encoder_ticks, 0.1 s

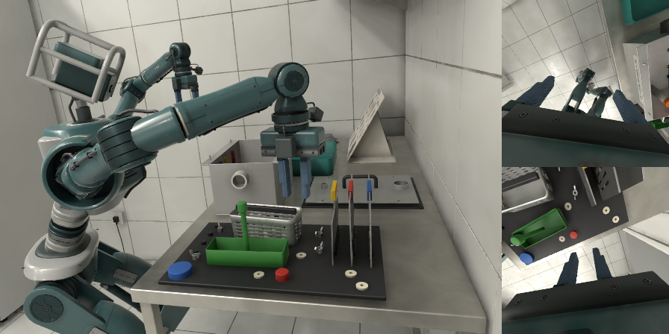R joints 127 57 -116 62 -75 104 -50, 492 -486 210, 0 0 -100, 79 -61 0, 28. L joints 158 64 -119 106 -54 114 -108, 326 329 303, 0 0 -100, 49 -87 0, 110. Torso joints 264. Base. Camera 302 -1159 464, 15 95 -27, 98 -19 -10
3490,2697,726,2757,1191,3227,1481,28,3843,2772,691,3249,1439,3345,817,110,264,0,0,2048

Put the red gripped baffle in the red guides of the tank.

3490,2697,725,2758,1191,3228,1482,28,3843,2773,690,3249,1439,3345,817,110,264,34,-4,2108
